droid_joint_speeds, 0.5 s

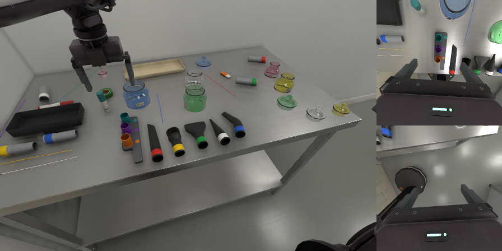R joints 160 -3 106 105 51 63 154, 303 -532 1126, 0 0 -100, 0 -100 0, 110. L joints 128 -4 -140 50 -81 61 130, 608 96 1077, 0 0 -100, 0 -100 0, 110. Torso joints 653. Base. Camera 134 -22 1364, 66 -16 -73, -24 -97 0

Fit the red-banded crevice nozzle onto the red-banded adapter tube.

[0.01, -0.02, -0.01, 0.01, 0.00, 0.00, 0.00, 0.00, 0.01, 0.02, 0.02, 0.02, 0.00, -0.02, 0.00, 0.00, 0.000, 0.184, -0.157, 0.063]
